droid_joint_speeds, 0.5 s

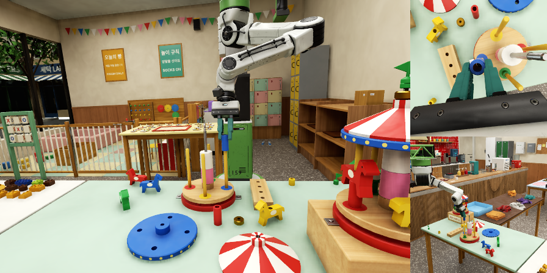R joints -52 81 116 120 -45 -66 103, 726 -40 229, 37 -3 -93, -9 -100 0, 23. Torso joints 608. Base. Camera 1475 7 382, -97 -15 -20, -15 99 -5

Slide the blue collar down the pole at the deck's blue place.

[0.04, -0.19, 0.17, -0.21, 0.22, 0.13, -0.01, 1.00, 0.000, 0.000, 0.000, 0.000]
